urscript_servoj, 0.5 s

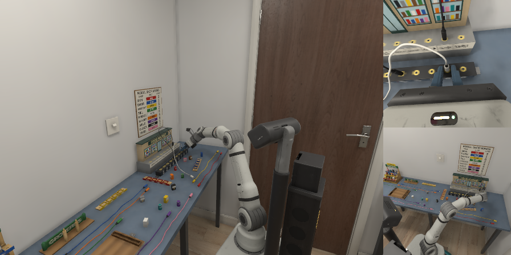R joints 28 23 82 44 46 -66, 708 -224 54, 70 19 -69, 26 -97 -1, 20. Torso joints 148. Base. Camera -205 836 622, 59 -76 -27, -79 -61 -1
servoj([0.4958, 0.4071, 1.4347, 0.7601, 0.8100, -1.1533])
rq_move(210)
set_torso([0.148])
set_base([0.000, 0.000, 0.0000])

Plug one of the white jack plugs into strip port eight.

servoj([0.4951, 0.4053, 1.4183, 0.7466, 0.8233, -1.1351])
rq_move(254)
